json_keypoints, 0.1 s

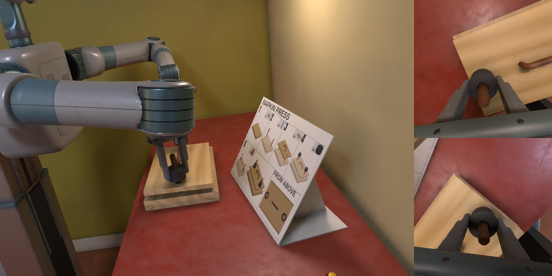R 427 -46 107, -1 0 -100, -85 -53 1, 57. L 427 254 106, -1 -1 -100, -21 -98 1, 57. Base. Camera 557 -965 565, -2 93 -36, 99 -3 -14
{"right": {"points": [428.1, -45.9, 226.8, 459.8, -25.6, 106.5, 394.4, -66.2, 107.1]}, "left": {"points": [427.8, 255.4, 226.3, 419.1, 216.7, 106.7, 435.0, 291.9, 105.9]}, "base": [0.0, 0.0, 0.000]}

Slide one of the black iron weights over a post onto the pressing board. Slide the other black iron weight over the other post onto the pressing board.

{"right": {"points": [427.8, -45.6, 222.0, 455.3, -28.0, 101.8, 398.5, -63.3, 102.2]}, "left": {"points": [428.0, 255.2, 221.3, 420.8, 221.8, 101.5, 434.6, 286.9, 101.0]}, "base": [0.1, -0.1, 0.000]}
